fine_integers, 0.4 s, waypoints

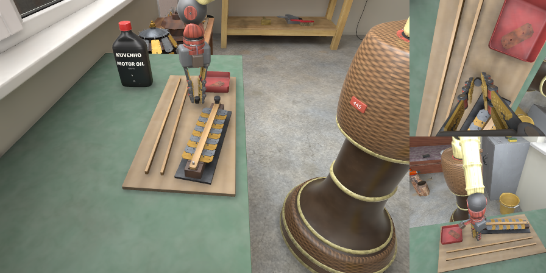R 667 -226 49, 0 0 -100, -100 -1 0, 18. Camera 824 507 504, -18 -74 -65, -97 26 -2
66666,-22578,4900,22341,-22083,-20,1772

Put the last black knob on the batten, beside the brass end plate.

68366,-16240,10449,22331,-22077,-26,0
